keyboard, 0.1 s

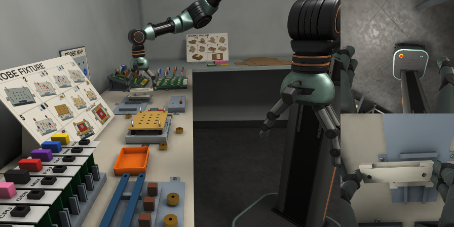R -150 268 1099, 1 100 0, -100 1 8, 107, tips 0 -63 146, 12 60 147, -12 60 147. L 248 234 426, 0 100 0, -61 0 79, 126, tips 0 75 145, 12 -74 147, -12 -74 147. Base. Camera 348, -2 35 94, 100 5 0

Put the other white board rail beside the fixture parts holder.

R> a6 f5 w23 x15
